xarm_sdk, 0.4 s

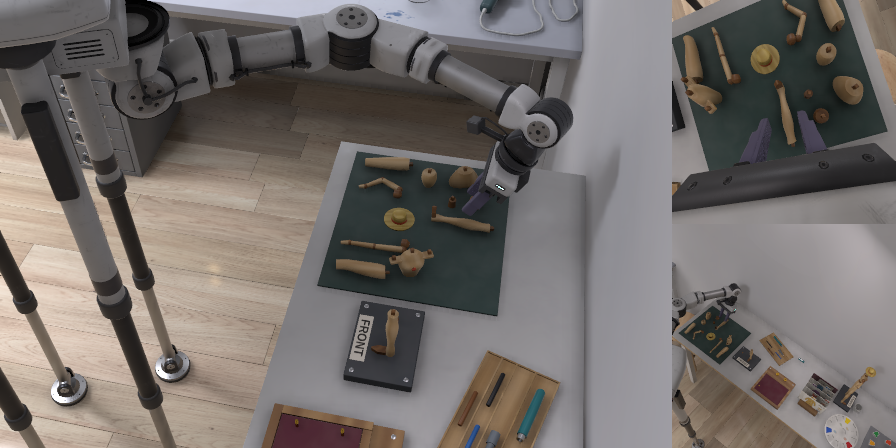R 781 -174 81, -37 21 -91, 50 86 -1, 38. Base. Camera 342 -1086 1098, 14 66 -74, 98 -21 -1
arm.set_servo_cartesian([781.4, -173.8, 80.7, -179.6, -25.1, 149.7])
arm.set_gripper_position(296)
base.move(0.0, 0.0, 0.0)

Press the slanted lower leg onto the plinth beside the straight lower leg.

arm.set_servo_cartesian([782.1, -173.9, 42.6, -179.8, -24.6, 150.3])
base.move(-0.1, 0.0, 0.0)
